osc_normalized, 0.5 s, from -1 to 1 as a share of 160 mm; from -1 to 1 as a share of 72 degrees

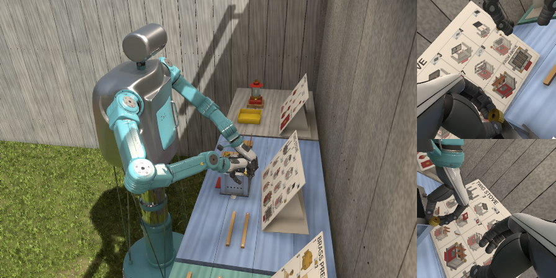R 496 -170 203, 28 19 -94, 77 54 34, 32, tips 16 23 124, 24 71 125, 6 70 125. L 496 -22 137, 0 1 -100, -97 23 0, 16, tips 18 -29 124, 24 -62 126, 9 -58 124. Base. Camera 613 -1352 1073, -19 85 -50, 98 20 -3

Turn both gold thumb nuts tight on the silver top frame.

[0.000, 0.000, 0.000, 0.000, 0.000, 0.000, 0.33, 0.000, 0.000, 0.000, 0.000, 0.000, 0.000, 0.000, 0.000, 0.000, 0.013, 0.019, -0.005, 0.006, -0.003, -0.033, 1.00, 0.000, 0.000, 0.000, -0.003, 0.001, -0.006, 0.000, -0.016, 0.010, 0.000, 0.000, 0.000]
